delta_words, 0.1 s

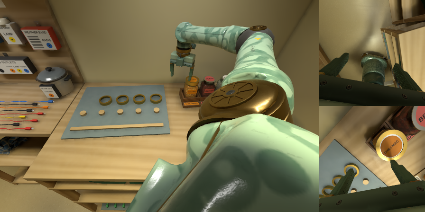R 114 409 642, 2 100 -1, 89 -2 -46, 89. L -527 396 58, 3 100 -2, 51 0 86, 110. Base. Head -59 45. Camera 582, 0 70 71, 100 0 0

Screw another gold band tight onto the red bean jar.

R left 10 near 1 tipnear 1 ccw 10 L right 0 B500500500
